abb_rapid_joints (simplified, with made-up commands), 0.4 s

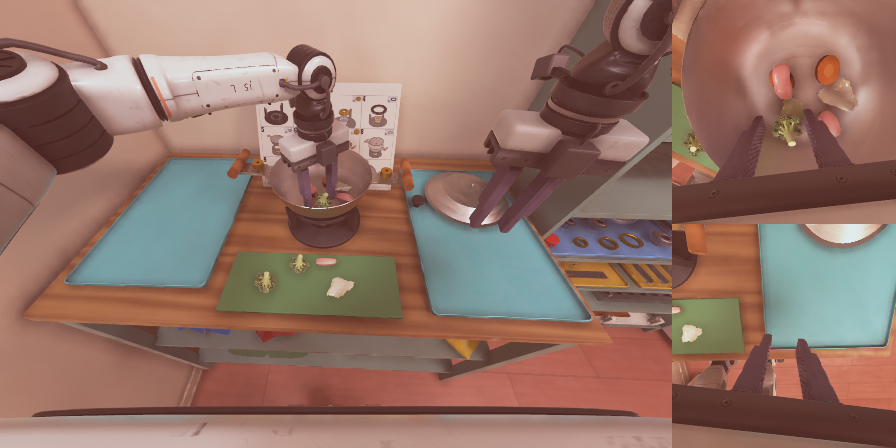R joints 107 59 -88 116 -75 101 -110, 389 -257 212, 0 0 -100, -21 -98 0, 34. L joints 99 10 -100 69 -79 86 -86, 535 38 123, 0 0 -100, 61 -79 0, 54. Torso joints 379. Base. Head 0 50. Camera 147 0 493, 64 0 -77, 0 -100 0
T_ROB_R: MoveAbsJ [107.2,59.1,-87.7,115.6,-74.5,101.3,-109.6], v10, fine, tool0;
T_ROB_R: g_MoveTo 34.3;
T_ROB_L: MoveAbsJ [99.2,10.5,-99.8,68.6,-78.6,85.8,-85.5], v10, fine, tool0;
T_ROB_L: g_MoveTo 53.8;
Set_torso [378.9];
Set_base [0.0,0.0,0.0];
Set_head [0.0,50.0];

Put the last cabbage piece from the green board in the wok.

T_ROB_L: MoveAbsJ [99.9,10.6,-99.5,68.8,-78.2,86.5,-85.4], v20, fine, tool0;
